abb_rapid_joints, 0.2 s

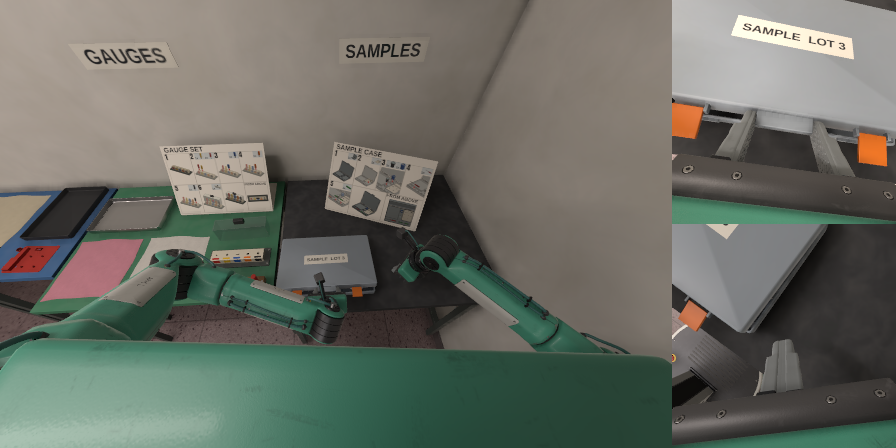R joints 13 42 -41 117 42 -75 -3, 462 -189 131, 23 27 -93, 77 -64 0, 0. L joints 47 21 -109 112 -1 -93 112, 404 37 83, 65 5 -76, 8 -100 0, 60. Torso joints 816. Base. Camera 127 0 818, 60 2 -80, 2 -100 0
T_ROB_R: MoveAbsJ [13.5,42.4,-40.7,117.2,41.7,-75.2,-2.7], vmax, fine, tool0;
T_ROB_R: g_MoveTo 0.0;
T_ROB_L: MoveAbsJ [46.6,21.4,-109.3,112.3,-0.6,-93.2,111.6], vmax, fine, tool0;
T_ROB_L: g_MoveTo 60.0;
Set_torso [815.6];
Set_base [0.0,0.0,0.0];

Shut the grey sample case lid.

T_ROB_R: MoveAbsJ [16.4,41.6,-42.8,114.8,44.4,-75.3,-9.2], vmax, fine, tool0;
T_ROB_L: MoveAbsJ [44.6,20.3,-111.4,108.6,-4.5,-92.3,113.5], vmax, fine, tool0;
T_ROB_L: g_MoveTo 49.6;
